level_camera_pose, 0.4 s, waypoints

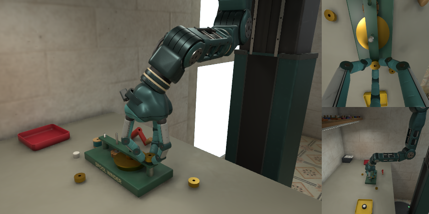R -23 264 474, 1 100 1, 98 -1 19, 20, tips 0 -19 152, 16 9 152, -15 9 152. Base. Camera 340, 0 31 95, 100 0 0
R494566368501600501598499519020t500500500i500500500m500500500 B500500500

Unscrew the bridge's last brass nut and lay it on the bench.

R494566368500600500579500562005t500508497i491495495m509495495
